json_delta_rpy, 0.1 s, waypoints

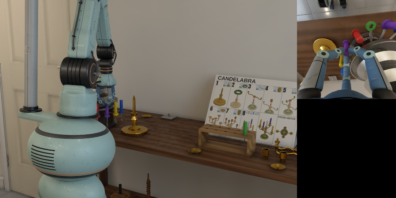R 305 112 142, 0 0 -100, 57 82 0, 11, tips 0 -13 146, 12 7 145, -12 7 146. Base. Camera -1218 -1047 626, 83 50 -24, 52 -85 0

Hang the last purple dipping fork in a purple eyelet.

{"arm": {"position": {"x": 0.0, "y": 0.1, "z": 0.7}, "rotation": {"roll": 0.2, "pitch": -0.3, "yaw": 0.4}, "grip": 0.14, "thumb": {"thumb_x": 0.0, "thumb_y": -4.8, "thumb_z": 0.3}, "index": {"index_x": 4.1, "index_y": 2.3, "index_z": 0.2}, "middle": {"middle_x": -3.6, "middle_y": 2.4, "middle_z": 0.3}}, "base": {"forward": 0.2, "left": -0.1, "turn_left": 0.0}}
